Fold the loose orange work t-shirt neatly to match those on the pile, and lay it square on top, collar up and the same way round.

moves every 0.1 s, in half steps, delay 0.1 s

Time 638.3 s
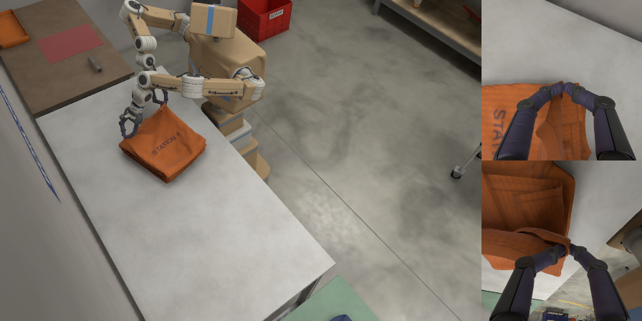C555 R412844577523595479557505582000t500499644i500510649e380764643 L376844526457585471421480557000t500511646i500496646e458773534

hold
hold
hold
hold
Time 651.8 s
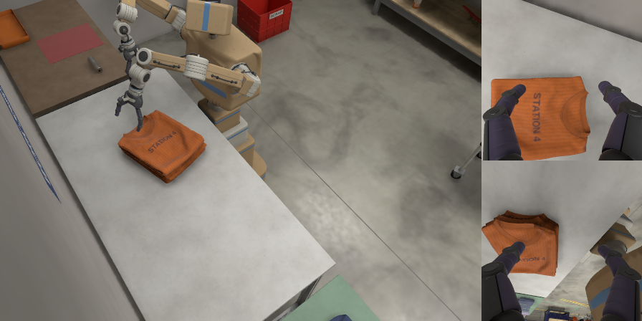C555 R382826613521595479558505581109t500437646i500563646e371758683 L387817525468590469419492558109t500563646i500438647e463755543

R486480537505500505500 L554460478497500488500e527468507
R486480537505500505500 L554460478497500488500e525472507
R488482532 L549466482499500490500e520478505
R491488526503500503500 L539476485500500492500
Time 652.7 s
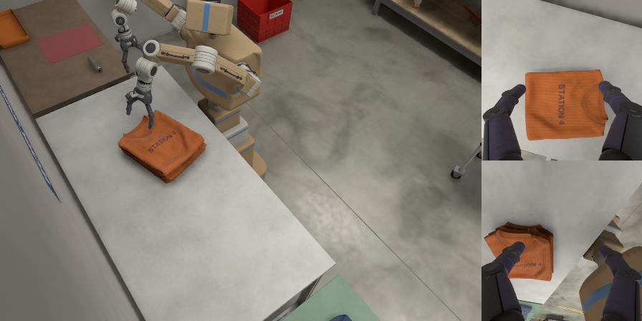C555 R377822621519597482558504581109t500437646i500563646e373755690 L398809520476591467419500559109t500563646i500438647e470747544

hold
hold
hold
hold
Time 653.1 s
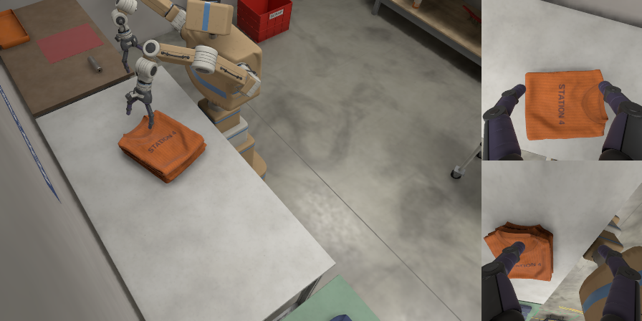C555 R378822622518597482558504581109t500437646i500563646e373755690 L398809520476591467419500559109t500563646i500438647e470747544

hold
hold
hold
hold
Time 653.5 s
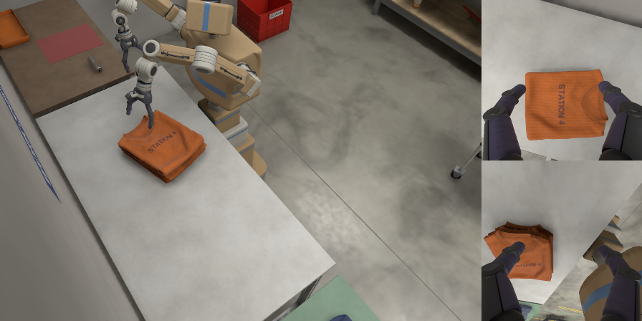C555 R378822621518597482558504581109t500437646i500563646e373755690 L398809520476591467419500559109t500563646i500438647e470747544

done
